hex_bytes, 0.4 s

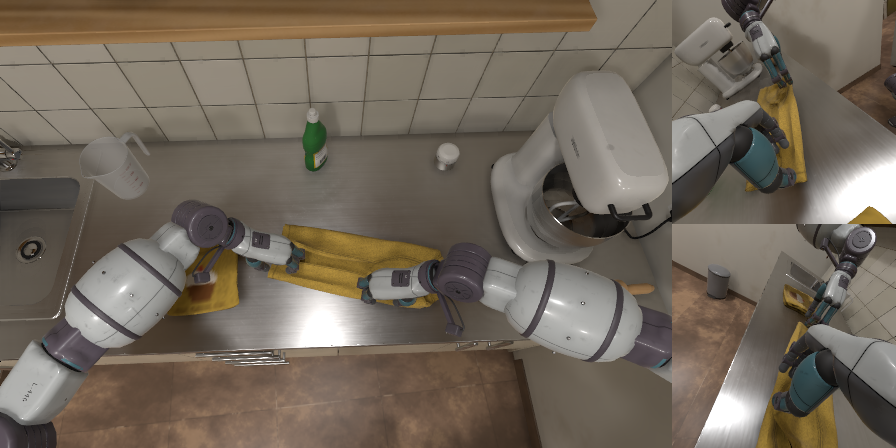R 116 871 195, 0 100 0, -98 0 20, 37, tips 21 29 154, 30 87 155, 6 87 155. L -143 873 276, 0 100 0, -100 0 -5, 37, tips 21 -29 153, 30 -87 155, 6 -87 154. Camera 941, 0 91 41, 100 0 0

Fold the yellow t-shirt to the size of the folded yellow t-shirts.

78D886707800800800AF9800800800800800800800800800800800800800800800AEF800800800800800800800800800
